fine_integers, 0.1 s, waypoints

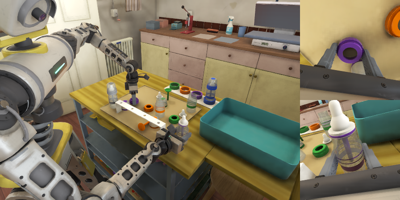R 510 102 54, 72 67 -19, 68 -73 0, 50. L 290 435 27, 0 0 -100, 8 -100 0, 55. Base. Camera 337 -503 603, 4 85 -53, 100 -6 -2
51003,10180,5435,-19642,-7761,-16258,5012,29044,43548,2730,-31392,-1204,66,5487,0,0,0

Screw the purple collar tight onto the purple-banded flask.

50968,10118,5436,-19562,-7823,-16279,4013,30848,40426,9730,-31282,-2953,16,4524,10,4,3
